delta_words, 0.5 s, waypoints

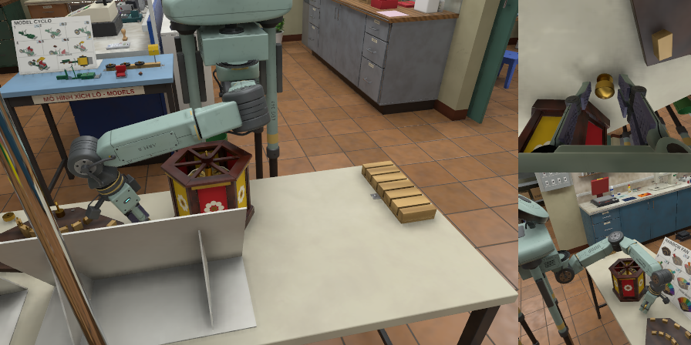R -317 615 732, 25 94 23, -69 0 73, 44. Base. Camera 644, -2 54 84, 100 3 0

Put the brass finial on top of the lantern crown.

R right 0 close 21
